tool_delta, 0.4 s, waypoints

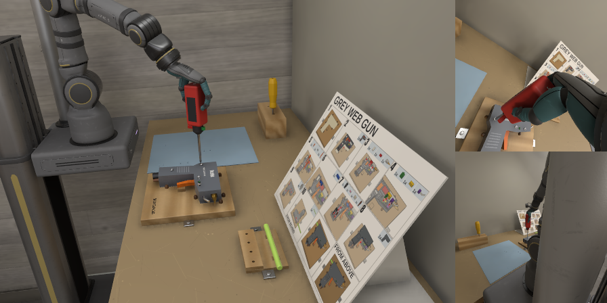R -102 312 972, -1 100 4, 96 2 -27, 34, tips 22 18 104, 15 66 105, 1 63 105. Base. Camera 535, -2 42 91, 100 6 0

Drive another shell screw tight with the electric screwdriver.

R499502498499501534486t494533487i501482496m501487496 B500500500
